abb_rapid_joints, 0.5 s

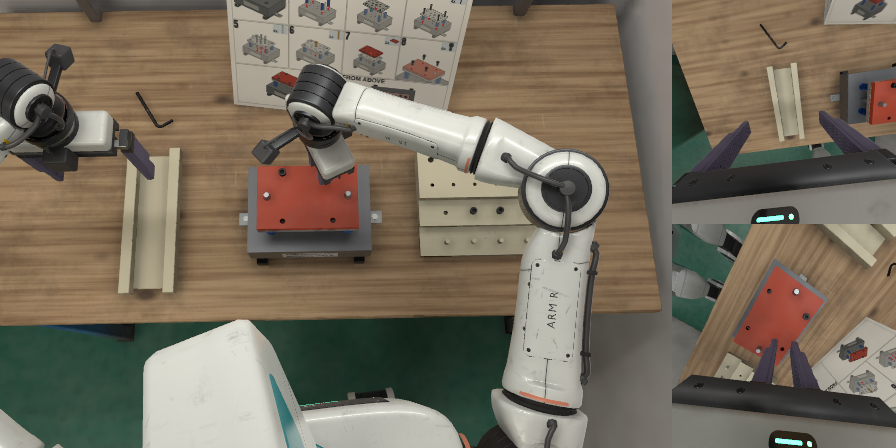R joints 106 17 -106 81 -73 81 -49, 505 -65 187, 0 0 -100, 94 33 0, 24. L joints 102 45 -92 84 -82 97 34, 521 269 238, 0 0 -100, -10 -100 0, 128. Torso joints 383. Base. Camera 178 -46 1104, 25 -3 -97, -12 -99 1
T_ROB_R: MoveAbsJ [105.9,17.3,-106.1,81.4,-73.2,81.4,-48.8], vmax, fine, tool0;
T_ROB_R: g_MoveTo 23.9;
T_ROB_L: MoveAbsJ [101.9,44.5,-91.9,84.1,-82.2,97.2,34.4], vmax, fine, tool0;
T_ROB_L: g_MoveTo 127.8;
Set_torso [382.9];
Set_base [0.0,0.0,0.0];

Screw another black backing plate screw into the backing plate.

T_ROB_R: MoveAbsJ [106.4,33.2,-107.7,94.0,-76.7,81.0,-73.2], vmax, fine, tool0;
T_ROB_L: MoveAbsJ [101.9,44.5,-91.9,84.1,-82.3,97.2,34.4], vmax, fine, tool0;
